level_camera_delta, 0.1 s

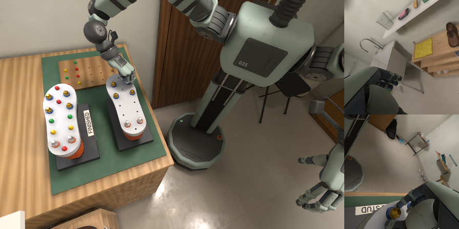R -101 547 485, 0 100 -1, 90 0 -44, 15, tips 13 20 105, 13 58 106, 5 37 62, -8 34 55. L 349 358 76, 0 100 0, 38 0 92, 81, tips 13 10 103, 18 -89 104, 3 -89 105, -11 -90 102. Base. Camera 737, 13 84 52, 99 -15 0

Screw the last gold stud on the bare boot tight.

R501501500501449500499t500503500i500497500m500500499r500500500 L500500500500500500500 B500500500
